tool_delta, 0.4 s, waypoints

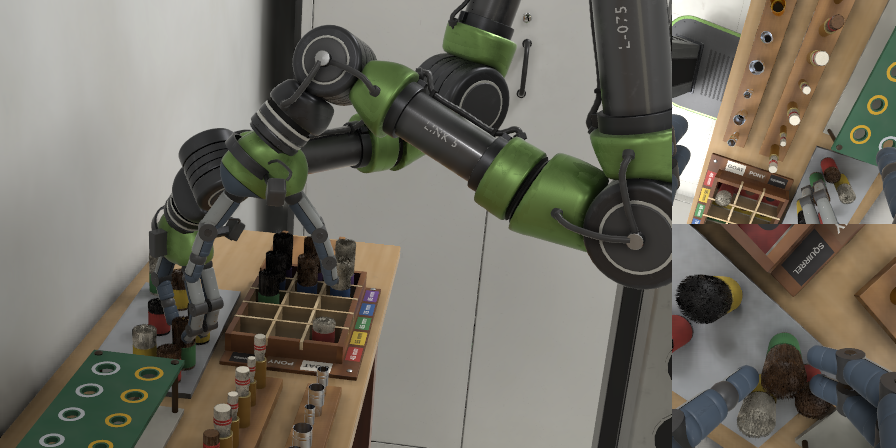R -164 603 1209, 0 100 0, 66 0 -75, 34, tips 0 -26 145, 12 24 146, -12 25 147. L -57 453 1042, 0 100 0, -99 0 -13, 126, tips 0 75 145, 12 -74 147, -12 -74 147. Base. Camera 675, 2 36 93, 100 -5 0

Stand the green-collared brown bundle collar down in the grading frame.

R500500500500500500483t500509500i500491500m500491499 L500500500500500500500
